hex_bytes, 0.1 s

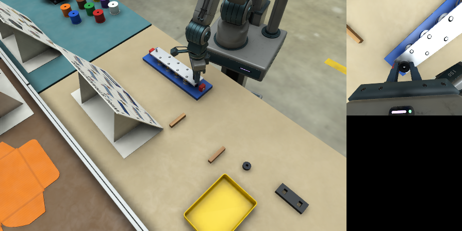R 61 810 726, 0 100 0, -13 0 99, 29. Base. Camera 883, -4 83 55, 100 4 0

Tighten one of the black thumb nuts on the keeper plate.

8008008008007FBA9DD39800800800
